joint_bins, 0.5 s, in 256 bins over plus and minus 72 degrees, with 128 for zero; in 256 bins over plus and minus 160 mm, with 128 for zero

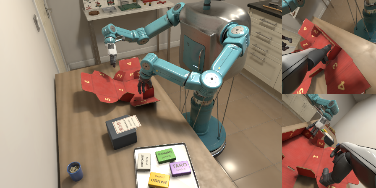R joints 61 26 -25 80 77 -82 -45, 594 -151 126, 13 21 -97, 30 92 24, 27, tips 17 18 107, 16 76 107, 6 43 74. L joints 74 28 -63 90 73 -85 -48, 533 114 63, 25 29 -92, 12 94 33, 0, tips 64 -95 80, 23 -80 105, 5 -85 111. Torso joints 283. Base. Camera 897 910 769, -31 -72 -62, -90 44 -6

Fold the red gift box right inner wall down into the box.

129 121 125 117 122 138 124 74 128 128 128 128 128 128 128 128 128 128 128 128 128 128 128 128 0 128 128 128 129 127 129 128 128 128 128 128 128 128
